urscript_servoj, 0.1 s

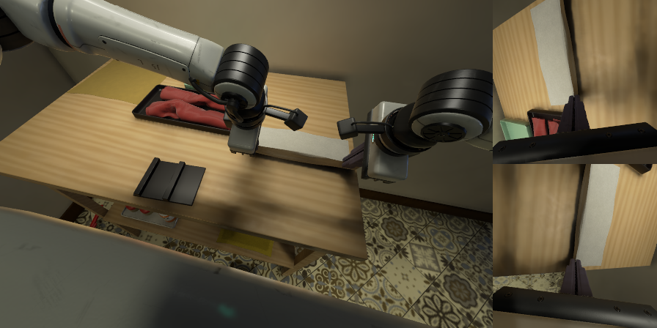R joints 84 45 -83 123 65 -89 166, 466 -157 48, 39 1 -92, 92 1 39, 2. L joints 107 28 -108 117 -105 74 3, 465 82 48, 39 0 -92, -92 -1 -39, 2. Torso joints 311. Base. Head 14 54. Camera 140 18 420, 56 14 -81, 25 -97 0
servoj([1.4629, 0.7860, -1.4483, 2.1487, 1.1409, -1.5564, 2.9051]) # right
rq_move(251) # right
servoj([1.8636, 0.4900, -1.8808, 2.0460, -1.8308, 1.2978, 0.0474]) # left
rq_move(251) # left
set_torso([0.311])
set_base([0.000, 0.000, 0.0000])
set_head([0.2510, 0.9483])

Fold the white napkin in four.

servoj([1.4210, 0.8118, -1.4807, 2.2405, 1.0383, -1.5434, 2.9790]) # right
rq_move(255) # right
servoj([1.8529, 0.4794, -1.9256, 2.1345, -1.9366, 1.2974, 0.1720]) # left
rq_move(255) # left
set_torso([0.315])
set_base([0.000, 0.000, 0.0001])
